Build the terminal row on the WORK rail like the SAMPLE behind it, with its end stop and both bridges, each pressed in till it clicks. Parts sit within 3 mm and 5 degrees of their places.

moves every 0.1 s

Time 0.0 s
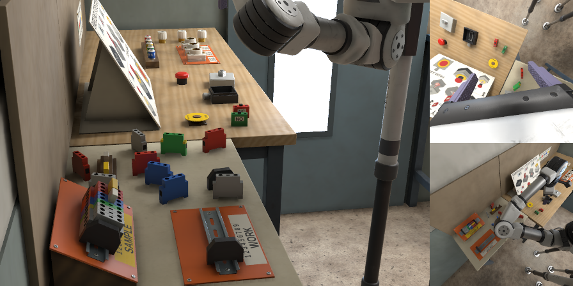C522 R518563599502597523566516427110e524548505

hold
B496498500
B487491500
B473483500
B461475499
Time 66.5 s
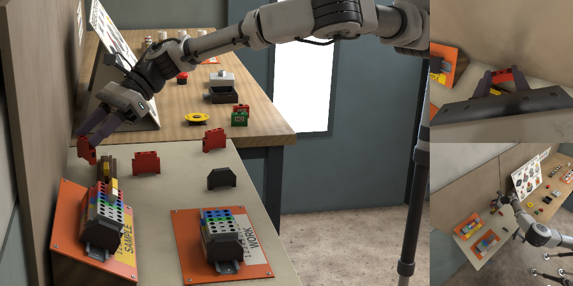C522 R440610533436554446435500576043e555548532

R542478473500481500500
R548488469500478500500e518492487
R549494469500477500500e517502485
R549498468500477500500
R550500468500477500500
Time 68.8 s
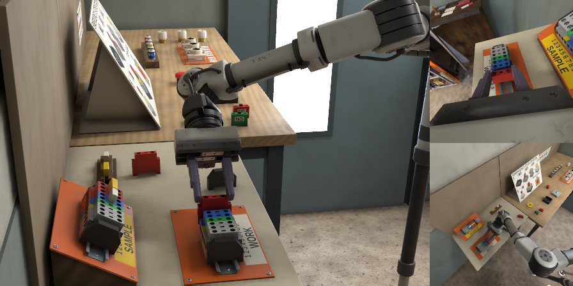C522 R502617481512555417401500485043e578551515

R501504492
R502505491500500499500
R502504493
R501505496
R500507498
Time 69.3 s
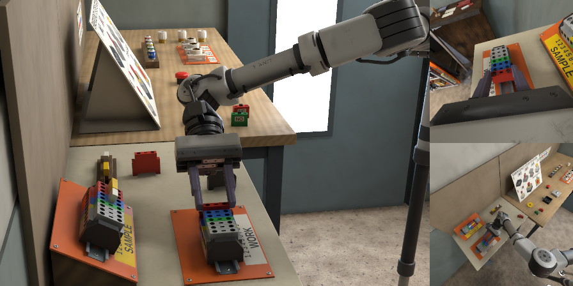C522 R502619477513554417401501485043e578552515

R500510499
R500512500
R500516500
R500520499
R500521499
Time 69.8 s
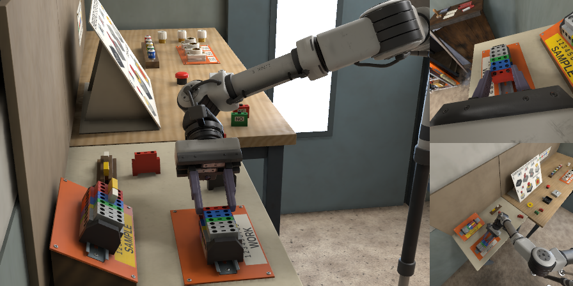C522 R502620477513552415401500485044e577554515

R500518499
R500511500
R500504500
R500500500
R500499500
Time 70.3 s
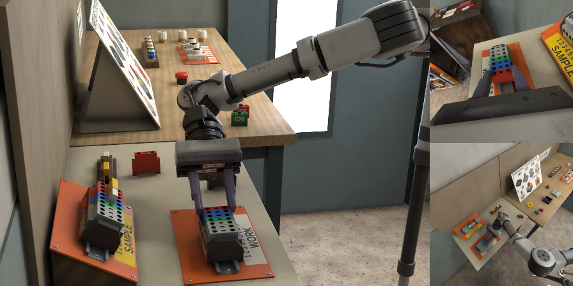C522 R502621477513553416401500485044e577553515

R500498500
hold
hold
R500500500500500500500
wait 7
R500500500500500500512
hold
hold
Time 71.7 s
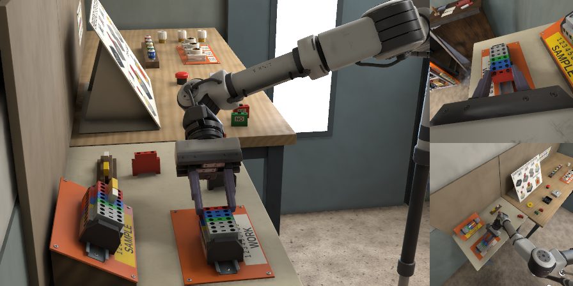C522 R502621477513554417401500485043e578553514

hold
hold
hold
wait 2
R499494506500500499500
R497488513
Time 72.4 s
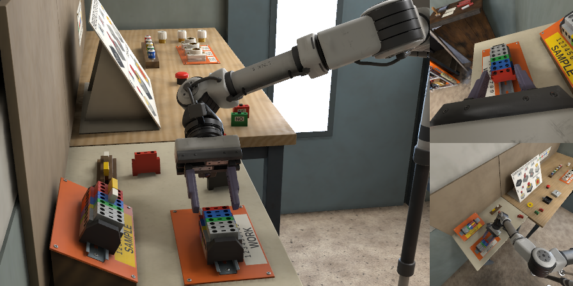C522 R502619479513554417401501485055e578553515

R491486524501500500500
R485488534501500500506
R477491545502499500500
R472494552503499501500
R469497555504498501500
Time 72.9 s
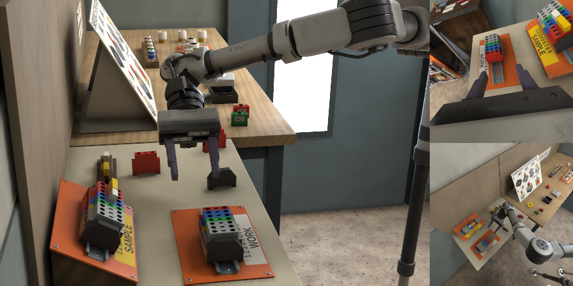C522 R494614497514556419401501484061e568551520

R468499555504498501500e463497529
R468500555504498501500e462497533
R468499555504499501500e464500534
R468501554504499501500e465500538
R468502553504499502500e466501540
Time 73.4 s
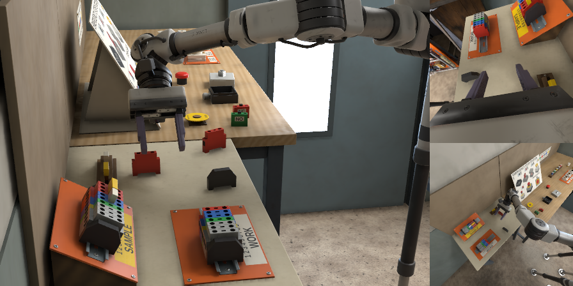C522 R476614528515563424402501481061e549551537

R472502547503499502500
R477503538502499501500
R483505526
R488506517501500500500
R494505507
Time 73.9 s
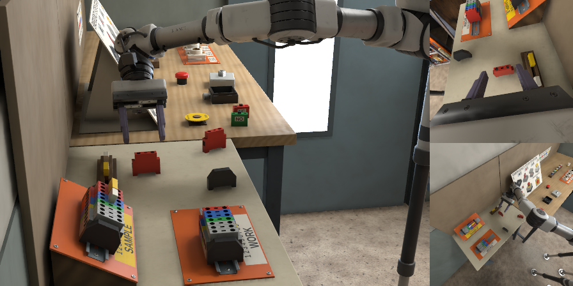C522 R467616544515565426402500480061e539555552

R498504502
hold
hold
hold
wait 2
R502504494
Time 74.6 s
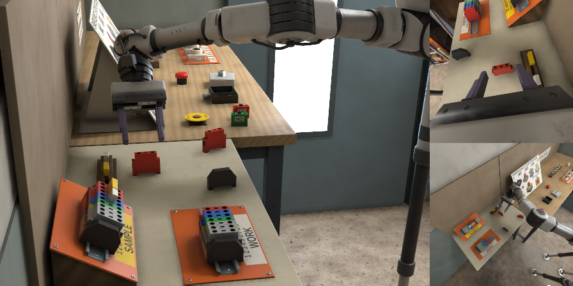C522 R466617544515565426402500480061e538556552

R503508490
R503511488
R502510490
R502508493
R501505496
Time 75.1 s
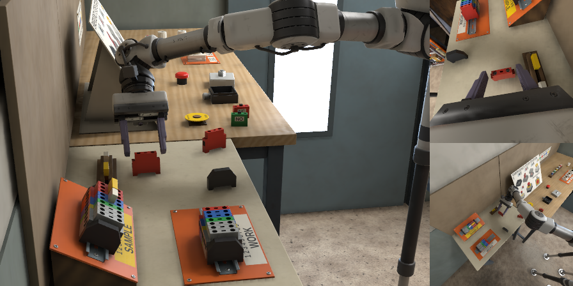C522 R468622539515565426402500480061e539558549

hold
R500501500
R500500500500500500471
R500500500
R500500500
hold
